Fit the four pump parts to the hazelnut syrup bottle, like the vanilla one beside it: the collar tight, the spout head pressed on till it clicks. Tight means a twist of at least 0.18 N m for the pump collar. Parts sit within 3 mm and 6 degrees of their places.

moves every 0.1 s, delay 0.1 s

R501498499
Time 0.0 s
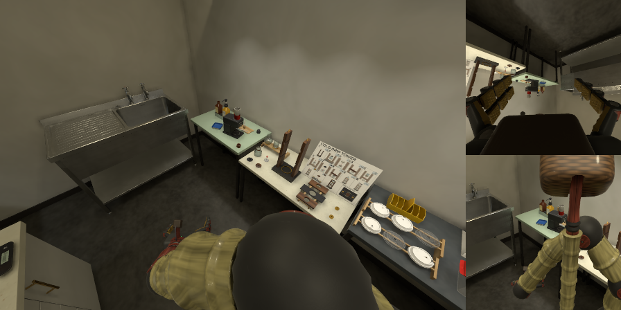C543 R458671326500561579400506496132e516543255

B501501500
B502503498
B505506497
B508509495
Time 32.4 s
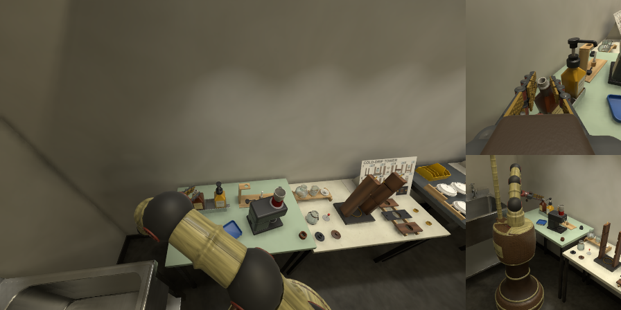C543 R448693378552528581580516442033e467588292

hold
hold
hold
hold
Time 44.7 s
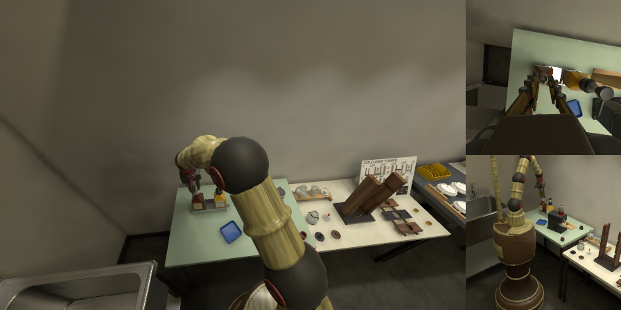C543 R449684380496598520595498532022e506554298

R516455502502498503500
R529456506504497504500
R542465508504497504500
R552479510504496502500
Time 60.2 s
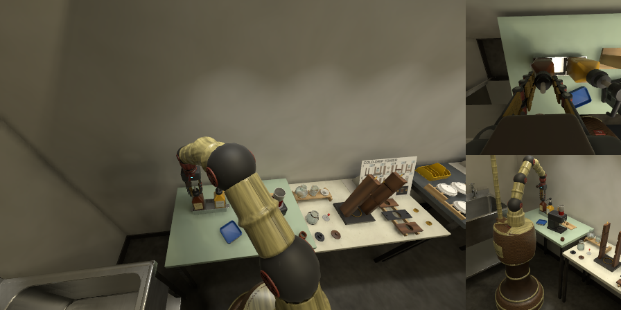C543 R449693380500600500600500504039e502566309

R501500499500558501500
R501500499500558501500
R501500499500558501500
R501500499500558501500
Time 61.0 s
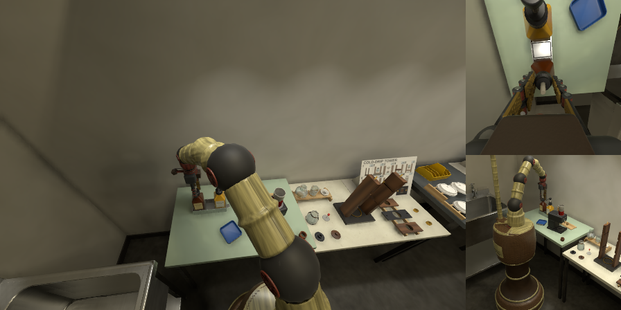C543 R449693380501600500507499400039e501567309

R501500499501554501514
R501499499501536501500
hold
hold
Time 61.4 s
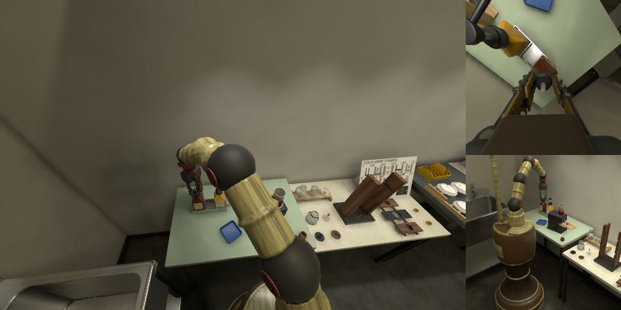C543 R449693380500600499439500421040e502567309

hold
hold
R502498499500496500500
R501499499500477500500
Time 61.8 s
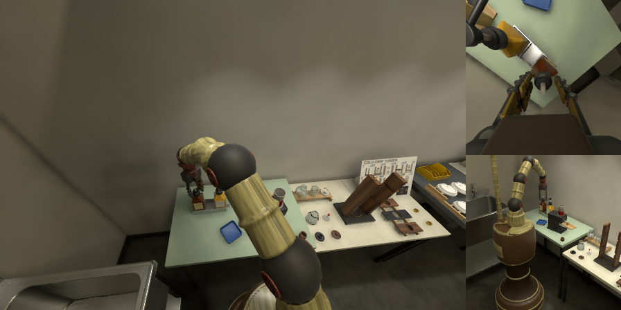C543 R449693380500600500440500420053e502566308

R501499499500457500500
R501498499500445500500
R501497499500443500500
R501498499500442500500
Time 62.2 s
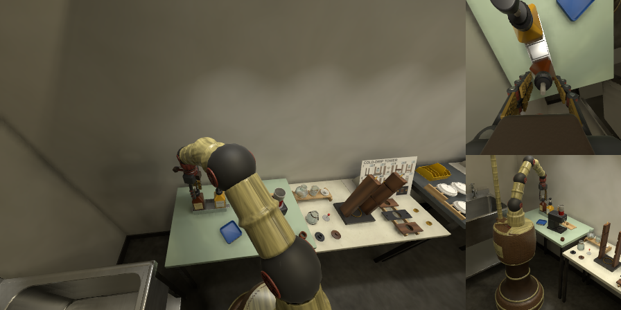C543 R449694380500600500485500401053e502567308

R502498499501442500500
R502498499501442500500
R501498499500442500500
R501498499500443499500
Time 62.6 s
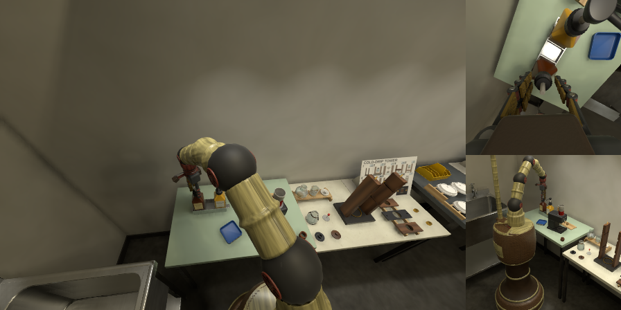C543 R449693380500600500562500422053e502566308

R501498500500443499500
R501498499500442500500
R501498499500442500500
R502498499500442500500
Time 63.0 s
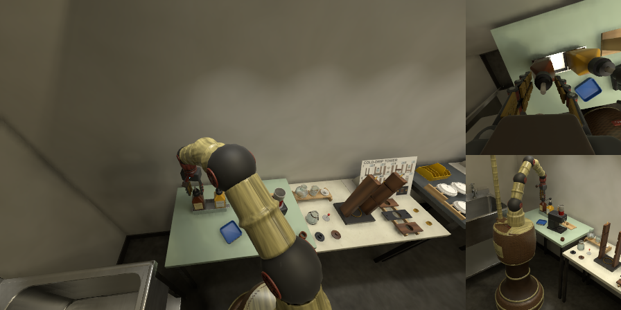C543 R449693380500600500600500492053e502567308

R501498499500443500500
R501498499500443500500
R501498499501442500500
R501498499501442500500
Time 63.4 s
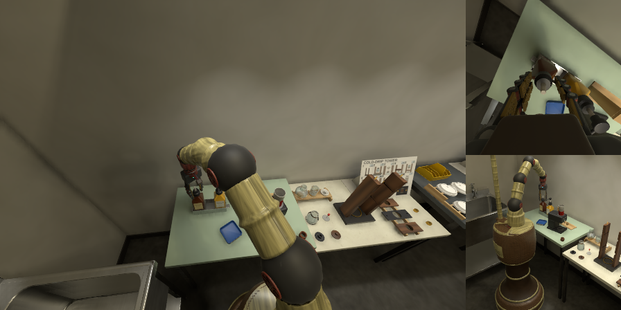C543 R449694380500600500567500574053e502567308

R501498499501442500500
R501498499500443499500
R501498499500443499500
R501498499500442500500
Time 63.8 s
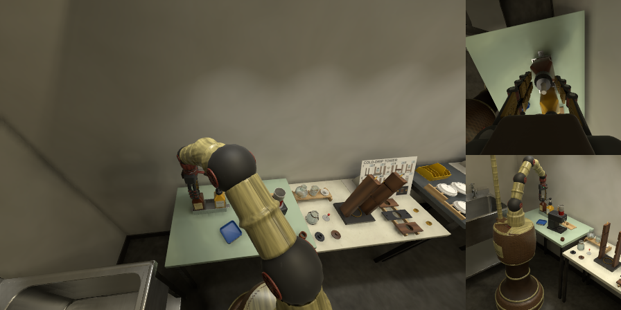C543 R449693380500600500492500600053e502567308

R501498499500442500500
R502498499500442500500
R501498499501443500500
R501498499501443500500
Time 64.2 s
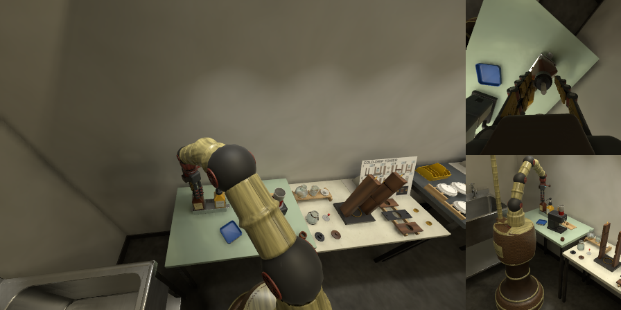C543 R449694380500600500422500562053e502567308

R501498498500442500500
R501498499500442500500
R501498499500446500500
R501498499500465500500
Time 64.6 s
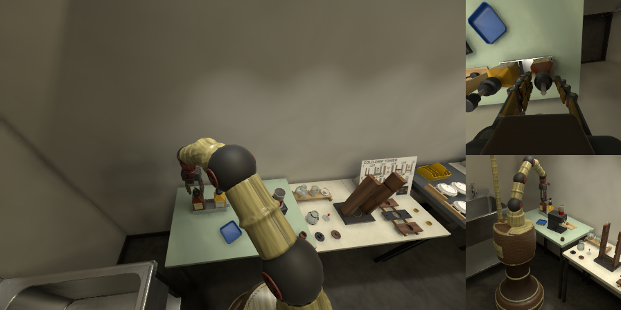C543 R449694380500600500401500486053e502567308

Re496500505
hold
hold
R502498499500500500500
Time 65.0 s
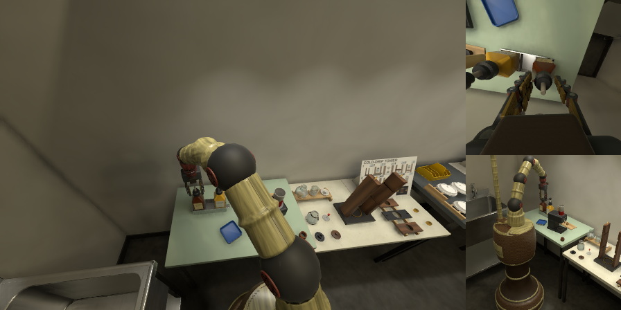C543 R449694380500600500406500465053e502566309

hold
hold
R501498499500500500473
hold
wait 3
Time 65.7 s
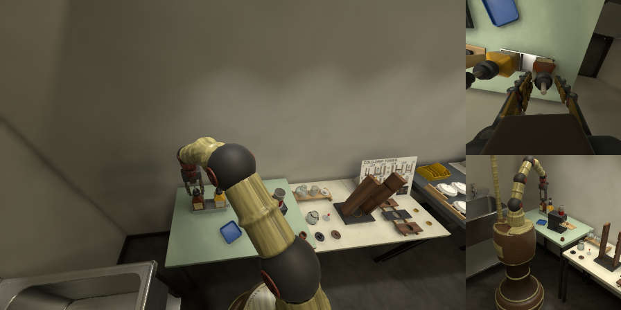C543 R449693380500600500406500465053e502567309

hold
hold
hold
hold
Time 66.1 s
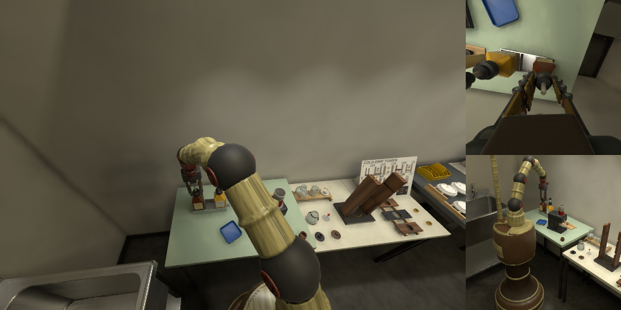C543 R449693380500600500406500465039e502567309

hold
R501498499501504500500
R501499499501523500500
R501499499500544501500
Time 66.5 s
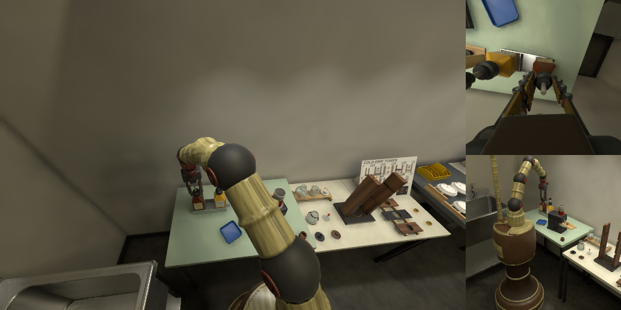C543 R449693380500600500406500467039e502566308

R501499499500555501500
R501499499500557500500
R501499499500558501500
R501499499500558501500
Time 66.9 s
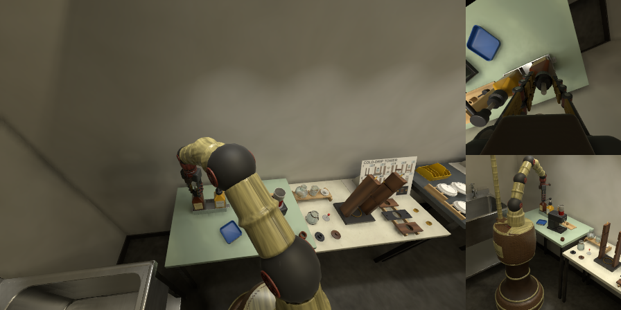C543 R449693380500600500406500534039e502567309

R501499499500558501500
R501499499500558501500
R501499499500558501500
R501499499501557501500
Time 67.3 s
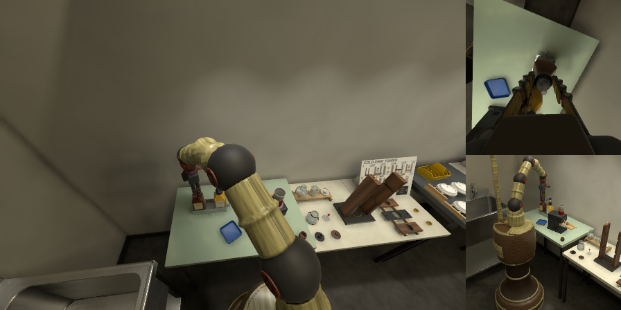C543 R449694380500600500461501592039e502567309

R501499499501557501500
R501499499501558501500
R501499499501558501500
R501499499501558501500
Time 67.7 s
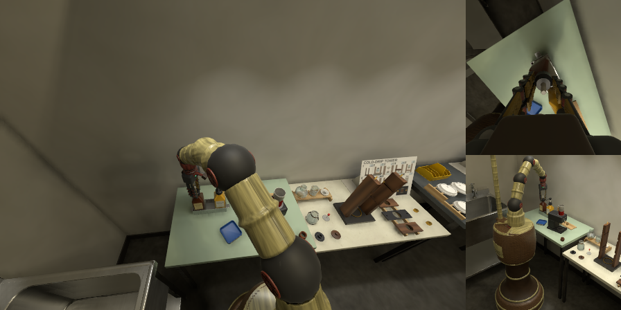C543 R449694380500600499531500595039e502567309

R501499499501558501500
R501499499501558501500
R501499499501557500500
R501499499501557500500
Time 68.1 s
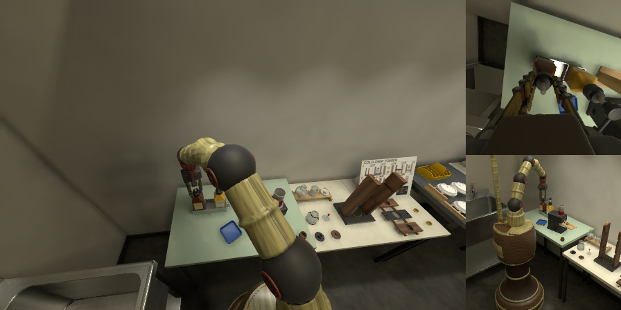C543 R449694380500600500594500533039e502567309

R501499499501558501500
R501499499501558501500
R501499499500558500500
R501499499500558501500
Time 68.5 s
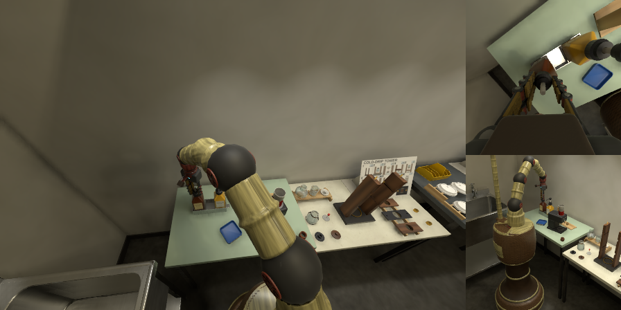C543 R449694380500600500589500454039e502567308

R501499499500558501500
R501499499500558501500
R501499499500558501500
R501499499500558501500
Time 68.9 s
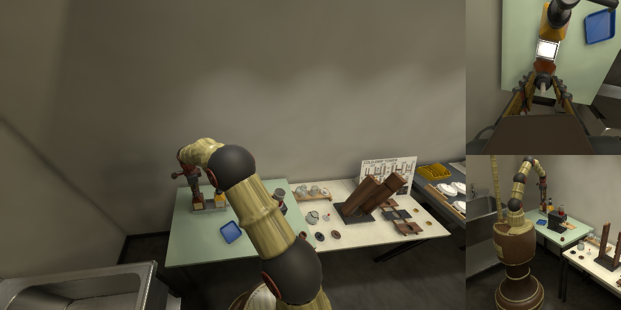C543 R449694380500600500527500404039e502567309

R501499499501557501500
R501499499501554501514
R501499499501535501500
R501499499501514501500
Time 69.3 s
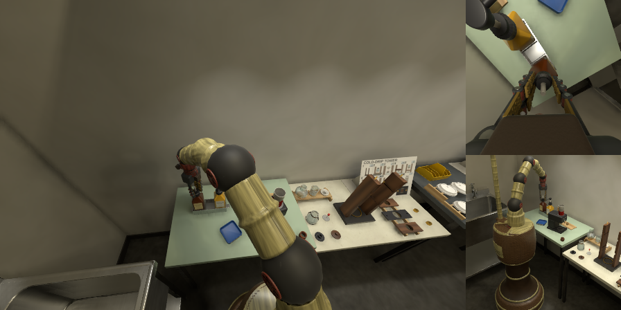C543 R449694380500600500450500414039e502567309

R501498499501502500500
R501497499
R501497499
R502498499500496500500
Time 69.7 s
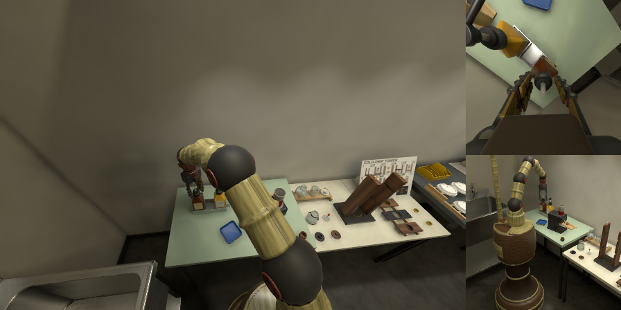C543 R449694380501600500439500421053e502567308

R502498499500477500500
R501498499500456500500
R501498499500444500500
R501498499500442500500
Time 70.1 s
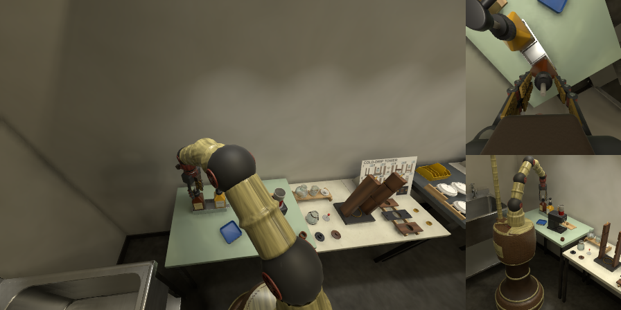C543 R449694380500600500466500406053e502567308

R501498499500442500500
R501498499500442500500
R501497499500442500500
R501498499500442500500
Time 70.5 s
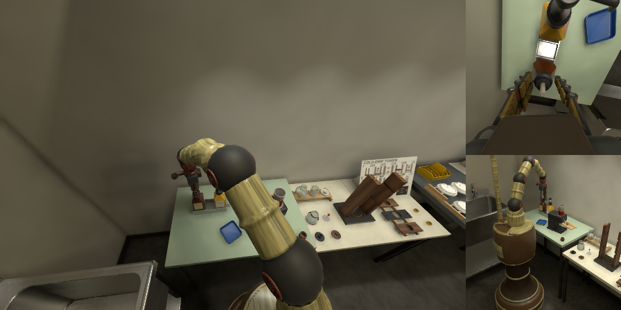C543 R449694380500600500546500411053e502567308

R501498499500441500500
R501498499501441500500
R502498499501442500500
R502498499500442499500
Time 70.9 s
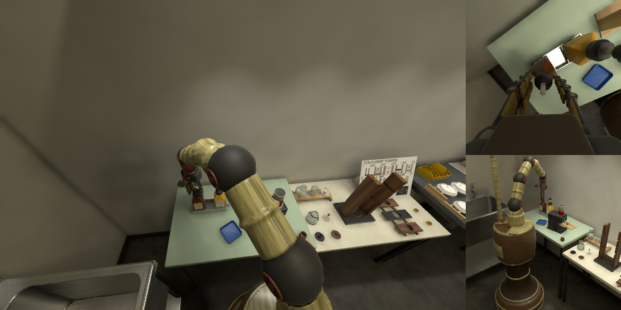C543 R449694380500600500597500474053e502567308

R501498499500442499500
R500498499500442500500
R501498499500442500500
R502498499501442500500
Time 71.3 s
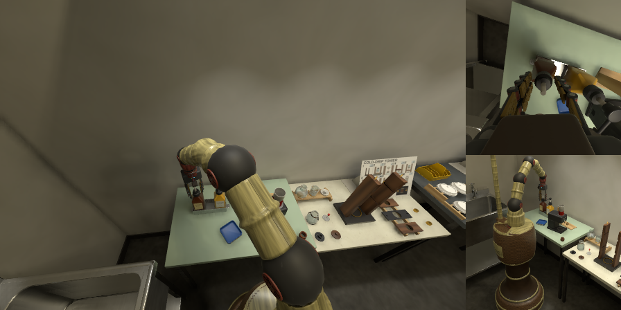C543 R449694380500600500585500553053e502567308

R502498499501441500500
R501498499500441500500
R501498499500442499500
R501499499501442499500
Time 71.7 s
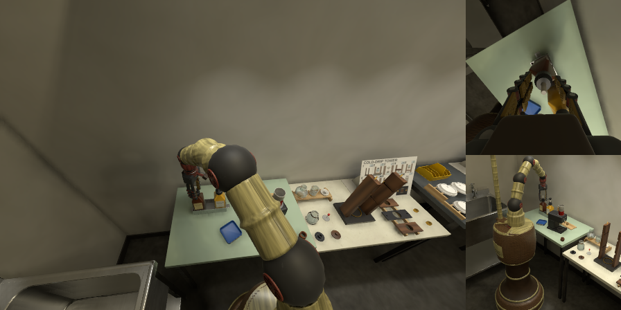C543 R449694380500600500518500598053e502567308

R501498499501442500500
R501498499500442500500
R501498499500442500500
R501499499500445500500
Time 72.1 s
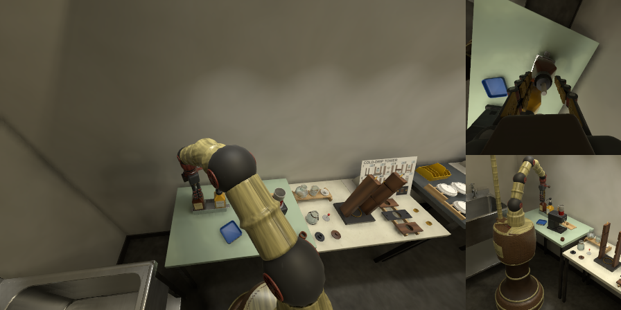C543 R449694380500600500440500580053e502567308

R501498499500464500500
hold
hold
Re496499505
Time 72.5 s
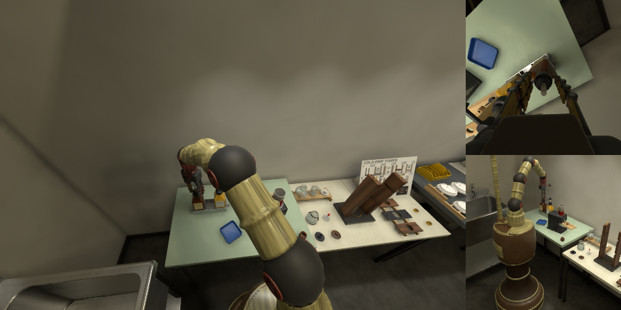C543 R449694380500600499408500539053e502568308

hold
hold
hold
R502498499500500500473
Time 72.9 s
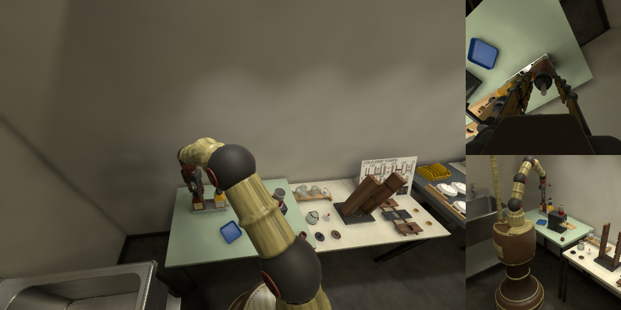C543 R449694380500600500408500540053e502567309

hold
R501498499
hold
hold
hold
